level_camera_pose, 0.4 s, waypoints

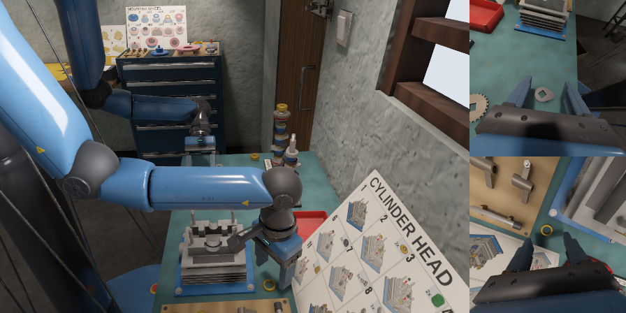R 72 539 389, 0 100 0, -61 0 79, 60. L -115 537 731, 4 65 -76, -100 0 -6, 62. Base. Camera 589, -1 54 84, 100 2 0
R518635347500600500439500579060 L471634433504565424400500494062 B500500500

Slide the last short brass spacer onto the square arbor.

R518637347500600500439500579060 L471634433504564424400500494062
